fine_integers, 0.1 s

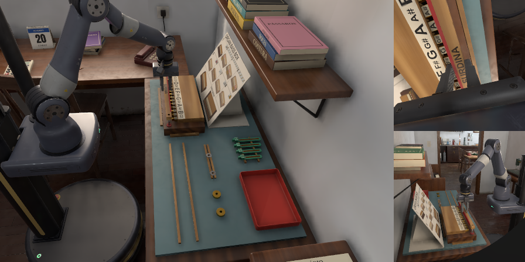R 469 269 121, -1 0 -100, -100 -1 1, 23. Base. Camera 444 -788 830, 12 72 -68, 99 -13 4
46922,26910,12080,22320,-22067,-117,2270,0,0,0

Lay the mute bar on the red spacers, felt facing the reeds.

46938,26909,11552,22365,-22129,-177,0,5,16,0
